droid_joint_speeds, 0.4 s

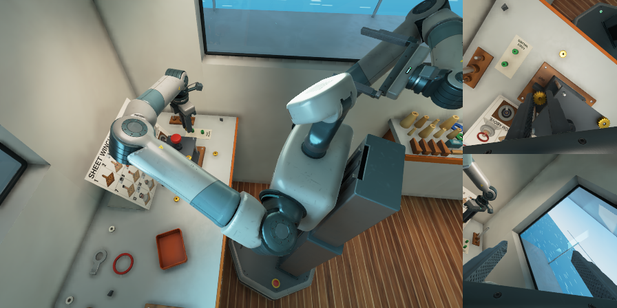R joints 36 135 103 135 142 -114 56, 55 -268 1406, 95 -30 -8, -17 -73 67, 128. L joints 112 3 -107 87 -67 77 -36, 576 -85 1007, 0 0 -100, -92 40 0, 25. Torso joints 662. Base. Camera 86 430 1783, 26 -50 -82, -89 -45 0

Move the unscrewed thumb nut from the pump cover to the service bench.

[0.00, 0.00, 0.00, 0.00, 0.01, 0.00, 0.00, 0.00, -0.24, -0.30, -0.06, 0.07, -0.26, -0.18, -0.48, 1.00, 0.002, 0.000, 0.000, 0.000]
